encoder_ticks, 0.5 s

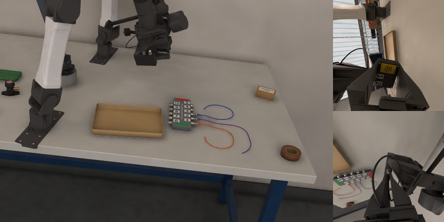R joints 51 13 80 62 87 32, 285 27 176, 23 36 -90, -36 89 27, 8. L joints 20 -1 129 21 28 24, 268 53 125, -9 -91 -40, 21 37 -90, 49. Camera 553 -1230 693, -11 85 -51, 98 19 11
2624,2194,2954,2757,3036,2414,8,2281,2041,3516,2289,2362,2316,49

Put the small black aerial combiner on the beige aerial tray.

2608,2173,2991,2742,3030,2585,4,2281,2041,3516,2289,2362,2315,45
